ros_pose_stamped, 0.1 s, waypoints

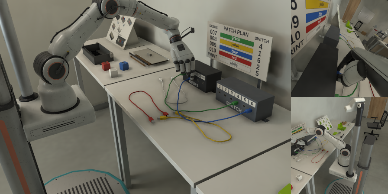R 747 -12 65, 15 -6 -99, -26 -97 2, 2, tips 18 51 176, 23 85 179, 9 64 89, -14 61 79, -31 60 72. Base. Camera -31 -1128 663, 36 81 -47, 89 -44 -7
pose: {position: {x: 0.7474, y: -0.0123, z: 0.0654}, orientation: {x: 0.988, y: -0.129, z: 0.081, w: 0.019}}
gripper: {position: 0.0024}
thumb: {thumb_x: 0.0183, thumb_y: 0.0508, thumb_z: 0.1762}
index: {index_x: 0.0229, index_y: 0.0845, index_z: 0.1788}
middle: {middle_x: 0.0094, middle_y: 0.0645, middle_z: 0.0892}
ring: {ring_x: -0.0141, ring_y: 0.0611, ring_z: 0.0792}
little: {little_x: -0.0313, little_y: 0.0595, little_z: 0.0719}
base: {forward: 0.0000, left: 0.0000, turn_left: 0.000}

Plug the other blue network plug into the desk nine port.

pose: {position: {x: 0.7479, y: -0.0127, z: 0.0693}, orientation: {x: 0.989, y: -0.122, z: 0.083, w: 0.020}}
gripper: {position: 0.0057}
thumb: {thumb_x: 0.0193, thumb_y: 0.0468, thumb_z: 0.1762}
index: {index_x: 0.0224, index_y: 0.0880, index_z: 0.1783}
middle: {middle_x: 0.0094, middle_y: 0.0644, middle_z: 0.0892}
ring: {ring_x: -0.0142, ring_y: 0.0608, ring_z: 0.0800}
little: {little_x: -0.0306, little_y: 0.0592, little_z: 0.0720}
base: {forward: 0.0001, left: 0.0000, turn_left: 0.000}
